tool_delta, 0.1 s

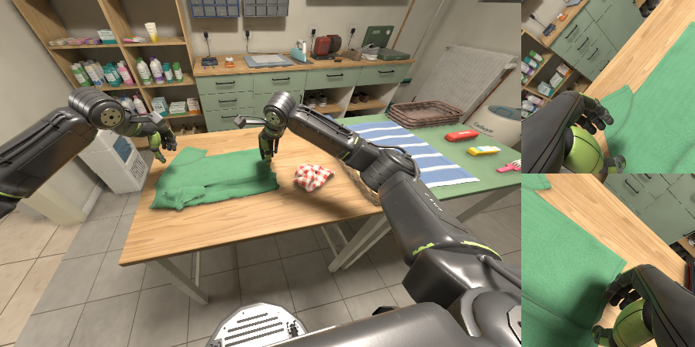R 21 406 477, 5 98 -21, -21 21 95, 37, tips 15 21 125, 21 73 125, 4 73 125, -13 73 122, -28 75 109. L -299 349 440, -1 100 1, -10 1 -99, 45, tips 15 -17 125, 21 -77 125, 4 -77 125, -13 -77 122, -28 -79 109. Base. Head -12 45. Camera 471, 0 71 71, 100 0 0

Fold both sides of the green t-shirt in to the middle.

R499510486495500500499t500499500i500500500m500500500r500499500l500500500 L491481505500500505501t500500500i500500500m500500500r500500500l500500500 B500500500
